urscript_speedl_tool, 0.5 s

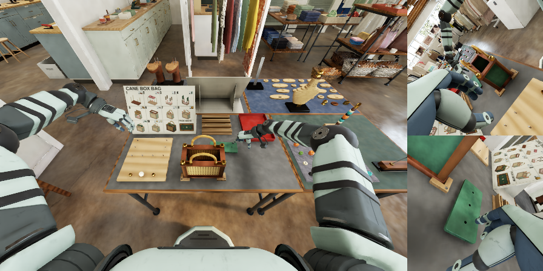R 217 644 460, -2 100 -3, -93 0 37, 57, tips 12 -9 103, 13 84 105, 5 37 63, -9 33 55. L -330 433 390, 18 98 -4, -97 18 14, 30, tips 12 -18 104, 20 -60 105, 6 -61 105, -9 -34 56. Base. Head 0 50. Camera 683, 0 77 64, 100 0 0

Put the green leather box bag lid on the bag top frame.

speedl(in_tool([0.005, 0.027, -0.009, -0.07, 0.16, 1.16]), a=5) # right
rq_move(69) # right
set_thumb([0.000, 0.000, 0.000]) # right
set_index([0.000, 0.000, 0.000]) # right
set_middle([0.000, 0.000, 0.000]) # right
set_ring([0.000, 0.000, 0.000]) # right
speedl(in_tool([0.000, 0.000, 0.000, 0.00, 0.00, 0.00]), a=5) # left
rq_move(160) # left
set_thumb([0.000, 0.000, 0.000]) # left
set_index([0.000, 0.000, 0.000]) # left
set_middle([0.000, 0.000, 0.000]) # left
set_ring([0.000, 0.000, 0.000]) # left
set_base([0.000, 0.000, 0.000])
set_head([0.00, 0.00])
